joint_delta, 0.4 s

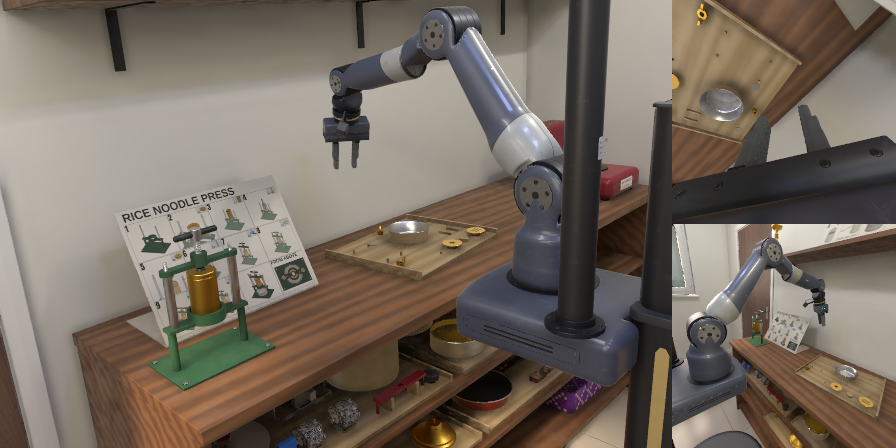R joints 5 46 55 -8 63 31, 684 -80 276, 27 -14 -95, 55 83 3, 36. Torso joints 573. Base. Camera -468 1009 597, 71 -64 -29, -68 -73 -7

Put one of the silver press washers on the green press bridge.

R566625428506473499500 B500500500
